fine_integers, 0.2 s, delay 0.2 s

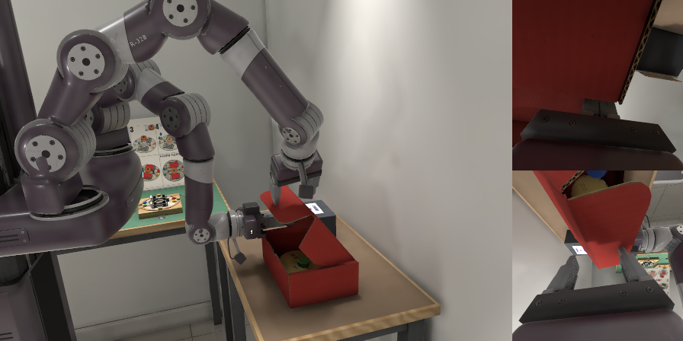R 490 -70 215, 4 59 -81, -99 -10 -13, 74. L 496 26 112, 99 11 -4, -11 99 0, 6. Base. Camera 308 -913 543, 12 95 -30, 99 -14 -7
49036,-7008,21514,-19571,16966,5055,7389,49641,2612,11186,-875,16133,816,649,0,0,0

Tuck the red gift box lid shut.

50288,-6875,17978,-19643,17006,5030,5013,49719,2603,11215,-919,16260,818,16,-4,-2,3
